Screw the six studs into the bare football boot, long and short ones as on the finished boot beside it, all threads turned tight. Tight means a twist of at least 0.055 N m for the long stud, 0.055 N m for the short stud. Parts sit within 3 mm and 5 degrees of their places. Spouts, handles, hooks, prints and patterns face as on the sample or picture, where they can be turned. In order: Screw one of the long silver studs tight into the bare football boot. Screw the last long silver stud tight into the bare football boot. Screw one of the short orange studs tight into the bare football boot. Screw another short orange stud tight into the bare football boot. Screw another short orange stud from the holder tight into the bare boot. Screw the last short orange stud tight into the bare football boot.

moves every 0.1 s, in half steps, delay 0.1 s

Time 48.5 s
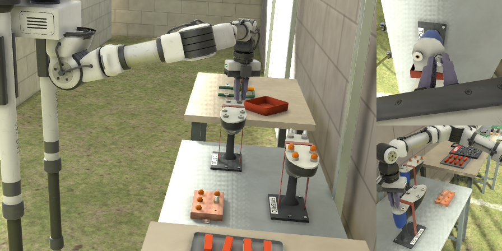C519 R549625679501600499599500513013e508562599

hold
hold
R500500500502500500500
hold
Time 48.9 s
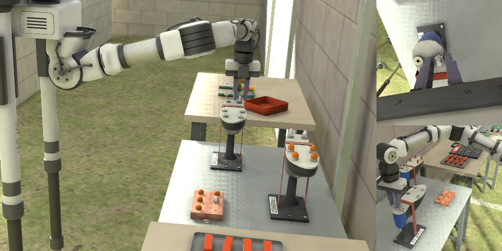C519 R549625679501600500600499501022e508562599

hold
hold
R500500500500452500500
R500500500500404500500e504516499
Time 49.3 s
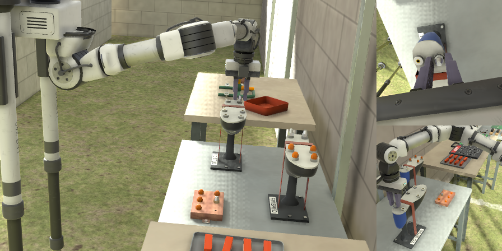C519 R549625679500600500600500502022e508562599

R500500500500376500500
R502498500500374498500e504516499
R500500500500372498500
R500500500500372498500e504516499
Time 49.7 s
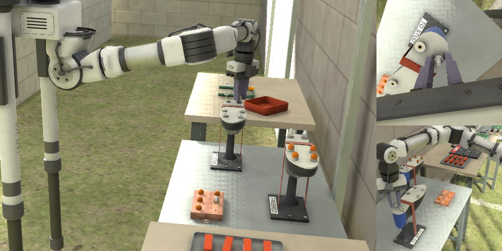C519 R549625679500600500557500582022e509567598

R500502500500374498500
R500498500500374498500e502512498
R500500498500374498500
R500500500500374498500e504516501
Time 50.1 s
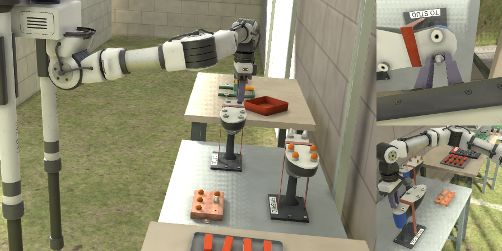C519 R549625679500600501474500596022e510570598

R500502500500374498500
R500500500498372498500e502512500
R500500500498372500500
R500498500498374498500e502508502
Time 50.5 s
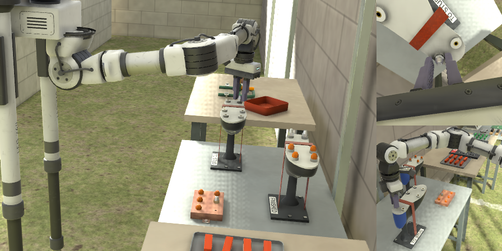C519 R549625679500600500409500541022e511573598

R500500500500374500500e502506502
R500500500500374498500
R500500500500374500500e500512498
R500502500500374498500
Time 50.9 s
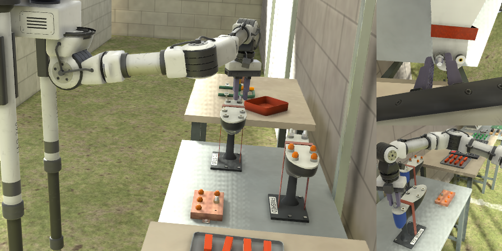C519 R549625679500600500405500468022e511575598

R500500500500372498500e500508498
R500500500500372498500
R500500500500374500500e502508502
R500500500500374500500
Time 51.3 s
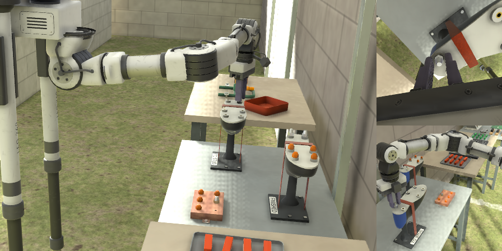C519 R549625679500600500475500403022e511578598

R500500500500374498500e500502500
R500500500500380498478
R500500500500422498500
R500500500500466500500
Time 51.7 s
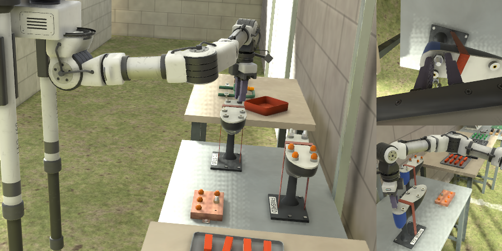C519 R549625679500600500545500411022e511579599

hold
R500500500
hold
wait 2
R500500498500530500500e500494500
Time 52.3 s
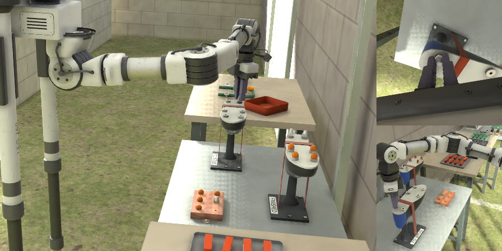C519 R549625679500600500551500414013e511579599

R500500498500560500500
R500500498500576500500
R500500498500576502500e498492498
R500500498500576502500
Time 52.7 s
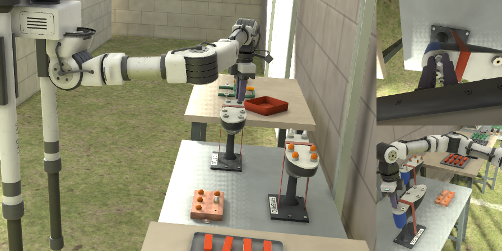C519 R549625679500600500515500401013e511578598

R500500498500578502500
R500500498500578502500
R500500498500578502500e498492498
R500500498500576502500
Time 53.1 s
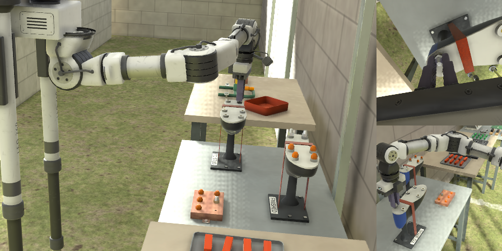C519 R549625679501600500464500407013e511577598

R500500498500576502500
R500500498500576502500e500494502
R500500500501576504500
R500500500501576504500
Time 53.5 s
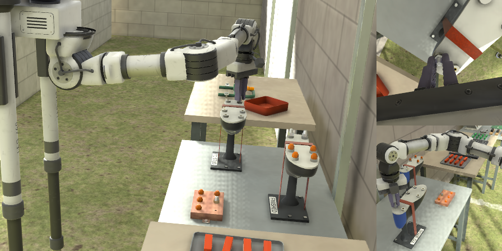C519 R549625679501600500422501437013e511576598

R500500500502578502500e498492498
R500500498500578502500
R500500498502576502500
R500500498502574502500e500496500
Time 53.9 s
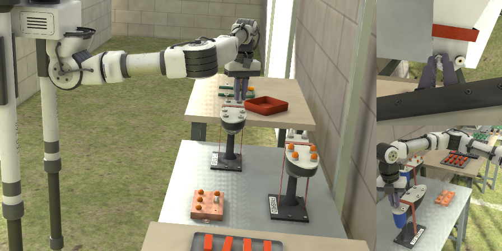C519 R549625679501600500402501479013e511575598

R500500500502576502500
R500500500502576502500e498488500
R500500500502576502500
R500500500502576502500
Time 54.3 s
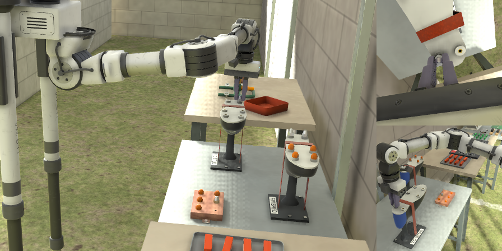C519 R549625679501600500407501537013e510573598

R500500500502576502500
R500500500502576502500e500492502
R500500500502576502500
R500500500502574502500
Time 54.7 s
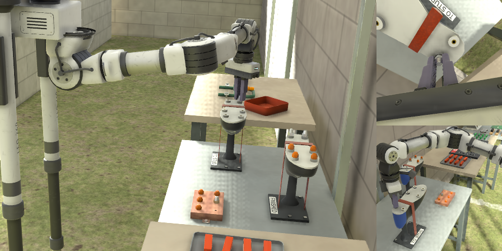C519 R549625679501600499433501574013e510572598

R500500500502574502500e498492500
R500500500502576502500
R500500500504576503500
R500498500504576503500e498490498
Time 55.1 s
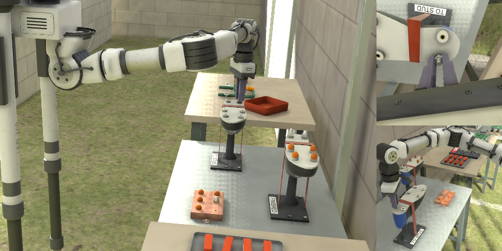C519 R549625679501600499486501599013e510570598

R500498500502576502500
R500498500502576502500
R500498500502576502500e498490502
R500498500502576502500
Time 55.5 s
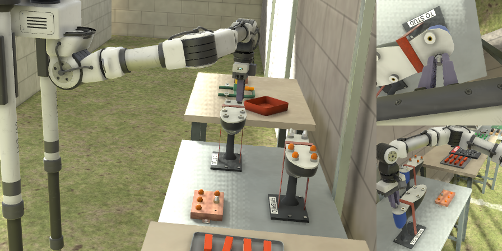C519 R549625679501600499537501593013e509568599

R500498500502572500500
R500500500500478500500e502504500
hold
hold
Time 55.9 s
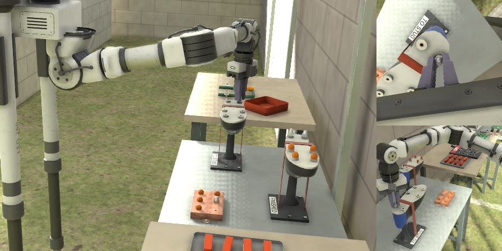C519 R549625679500600500548500587013e509567599

hold
hold
R500500500500506500500
R500500500500514500500
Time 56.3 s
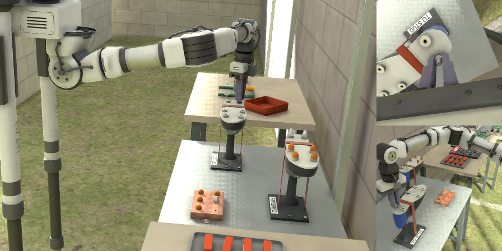C519 R549625679500600499547500588013e509567599

R500500500500520500500
R500500500500520500500
R500500500500516500500
R500500500500510500500
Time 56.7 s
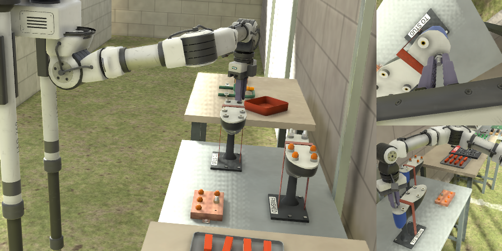C519 R549625679500600499558500582013e509567599

R500500500500508500500
R500500500500508500500
R500500500500508500500
R500500500500506500500
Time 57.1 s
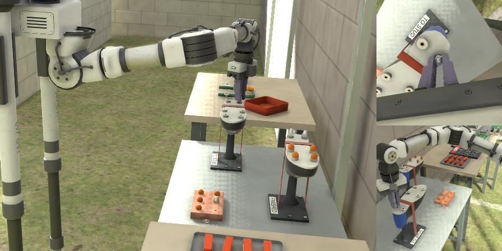C519 R549625679500600499562500579013e509567599

R500500500500506500500
R500500500500506500500
R500500500500508500500
R500500500500508500500
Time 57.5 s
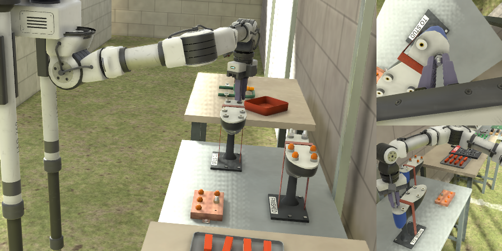C519 R549625679501600499564501577013e509567599

R500500500500500500500
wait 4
R500500500500500500510
R500500500500500500509
hold
hold
hold
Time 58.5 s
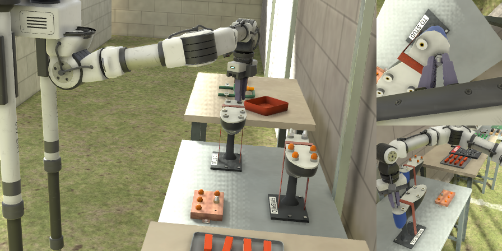C519 R549625679501600499564501577013e509567599

hold
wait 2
R500486500500494500507
R499472496500486498500
R496460477504474487500
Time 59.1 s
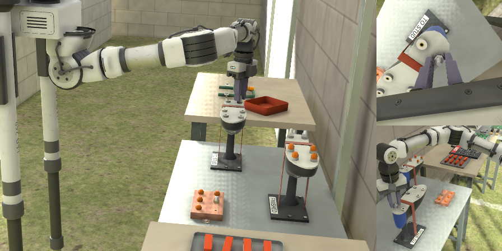C519 R549623679501600499562501578023e509566599

R495460450509460475500e473474416
R492458413508448465500e454474374
R486460388504440458500e434476352
R481468372492434454500e418486347
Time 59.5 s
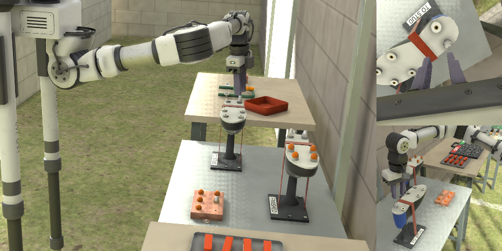C519 R548615667518598506535488593029e501561576

R479478368482430454500e406492357
R478494366471426458500e398498371
R478508364460424462500e391502384
R476524363451424471500e391502405
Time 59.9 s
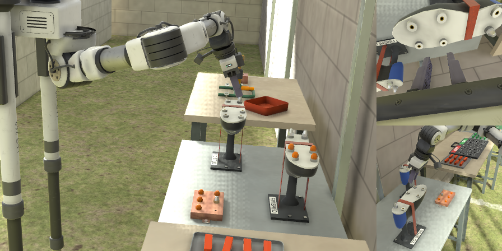C519 R543612641543590509484498599029e481561550

R476536367443424479500e394500422
R475554371438424493500e405500440
R474566377438424503500e415500454
R474582385443424514500e431500467
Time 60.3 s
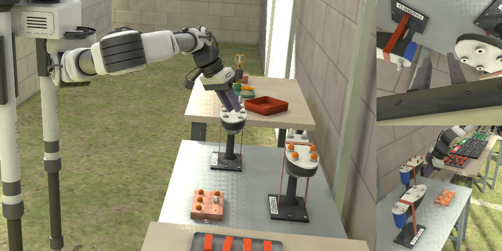C519 R538620615551586501439536570029e461561536

R472592395449424523500e445502476
R475602406457426533500
R474608418466426539500
R477604437478430543500
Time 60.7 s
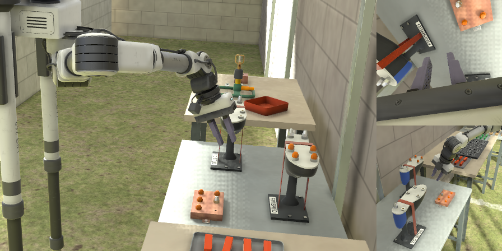C519 R532639594536593494408537516029e453564532

R480596454488434545500e524530500
R483582470496442542500
R487566483501450537500
R491548494504464525500
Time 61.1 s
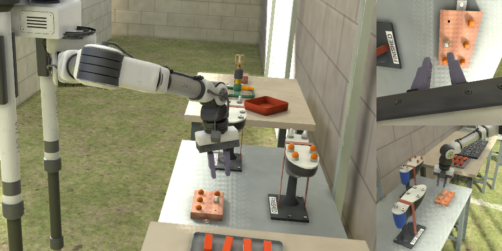C519 R529656586512599497403511477029e457569532

R496532499502476513500
R498516498
R500506500500496502500
hold
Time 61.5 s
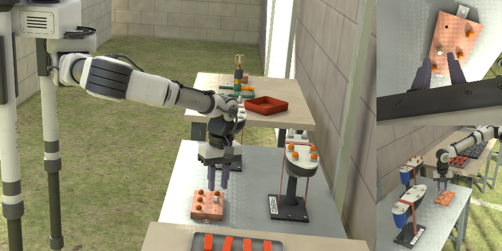C519 R527663585500600500409500459029e460574532

hold
hold
R500512498
R498524498
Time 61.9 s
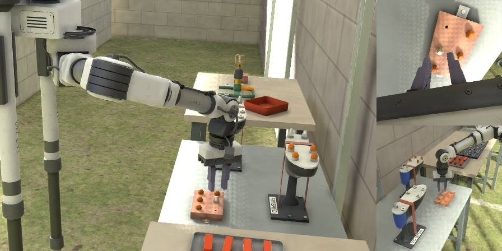C519 R527664585500600500409500459029e461575533

R498536498500498500500e506514501
R500538500e508514501
R500532500
R500522500500500500471
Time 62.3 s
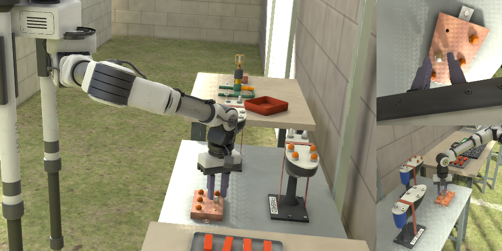C519 R527671585500600500409500458029e462578533

R500512500
hold
R500500500
hold
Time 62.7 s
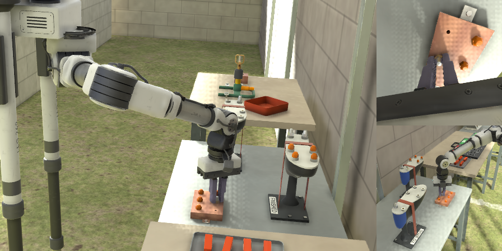C519 R527672585500600500409500458013e463579533

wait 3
R500488500500496500500
R498476500500490500500
R486460501500480500500
R470448507500472500500
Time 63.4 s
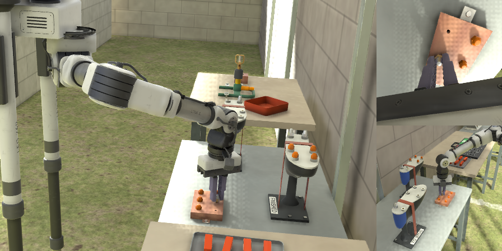C519 R527670585500600500410500456013e462578533

R460430519500464500500e469452494
R457416535500458500500e475442502
R463408556500452500500e492442511
R472404574500448500500e509450518
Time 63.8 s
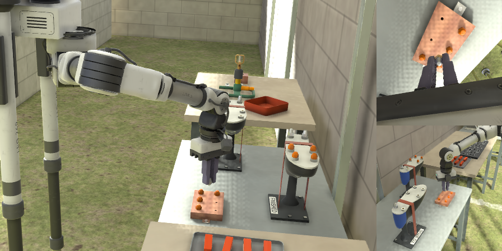C519 R519655590500600500426500433013e456566532

R482408588500444500500e530462526
R491412596500440502500e547468533
R499420604502436502500e565498534
R505424607502436500500e574514538
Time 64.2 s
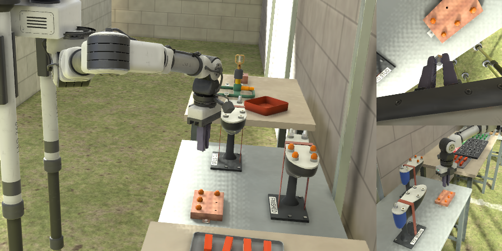C519 R516636607500600499458500409013e464560538

R510432610502436500500e582508550
R516436611500434500500e587492567
R521442616500434500500e589488579
R525450616500434500500e584488587
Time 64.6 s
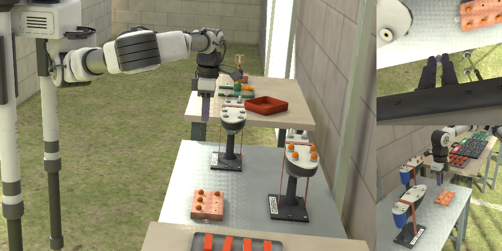C519 R518624626500600500496500400013e477561547

R531458618500436498500e582494596
R535466618500438500500e577500602
R541476619502442500500e572506607
R545486618502446500500e563510609
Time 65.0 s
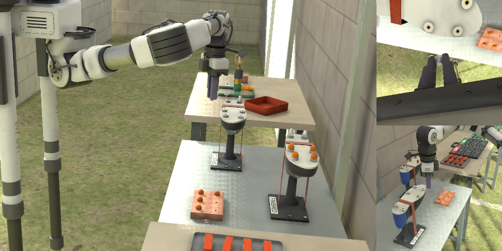C519 R525615650500600499540500408013e494559566

R546498604502450498500e553516601
R545508590502454498500e541520589
R540514568500460498500
R533516553500466498500
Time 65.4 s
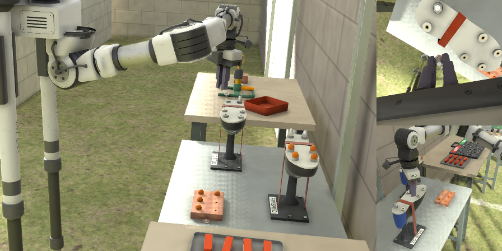C519 R535614673499600500572501431013e506563590

R526514535500476498500
R518512524502486498500
R510508512
R504504503500498500500
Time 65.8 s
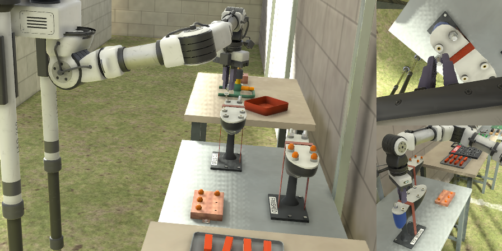C519 R539616680500600500582500442013e508566596

R500500500
R500498500500500500500
hold
hold
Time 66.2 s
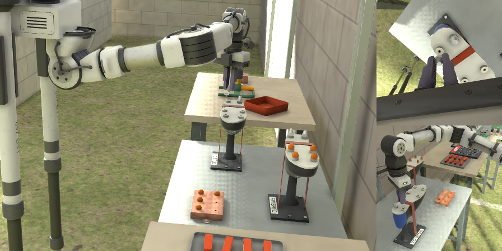C519 R539617680500600500582500443013e509566596

R498512498
R498524498e501504496
R500530498500498500500
R502528500
